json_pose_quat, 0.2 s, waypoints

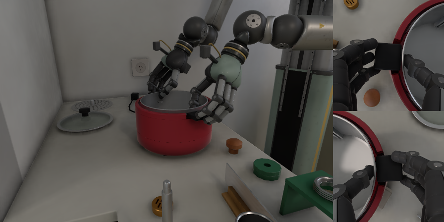R 552 -82 122, 59 -1 -81, 0 -100 1, 41, tips 0 -29 145, 23 13 143, 0 30 147, -23 25 146. L 553 142 120, 58 -1 -81, 0 -100 1, 42, tips 0 30 144, 23 -25 146, 0 -29 146, -23 -19 145. Base. Camera 859 533 300, -45 -83 -34, -87 48 -2
{"right": {"position": [0.552, -0.082, 0.122], "rotation": [0.008, 0.951, 0.000, 0.310], "gripper": 0.041, "thumb": [0.000, -0.029, 0.145], "index": [0.023, 0.013, 0.143], "middle": [0.000, 0.030, 0.147], "ring": [-0.023, 0.025, 0.146]}, "left": {"position": [0.553, 0.142, 0.120], "rotation": [0.003, 0.952, 0.000, 0.307], "gripper": 0.042, "thumb": [0.000, 0.030, 0.144], "index": [0.023, -0.025, 0.146], "middle": [0.000, -0.029, 0.146], "ring": [-0.023, -0.019, 0.145]}, "base": [0.000, 0.000, 0.000]}

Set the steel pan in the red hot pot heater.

{"right": {"position": [0.550, -0.086, 0.137], "rotation": [0.008, 0.951, 0.000, 0.308], "gripper": 0.059, "thumb": [0.000, -0.038, 0.145], "index": [0.023, 0.030, 0.146], "middle": [0.000, 0.034, 0.147], "ring": [-0.023, 0.033, 0.146]}, "left": {"position": [0.549, 0.144, 0.135], "rotation": [0.002, 0.952, -0.001, 0.307], "gripper": 0.059, "thumb": [0.000, 0.041, 0.144], "index": [0.023, -0.035, 0.147], "middle": [0.000, -0.036, 0.146], "ring": [-0.023, -0.037, 0.146]}}
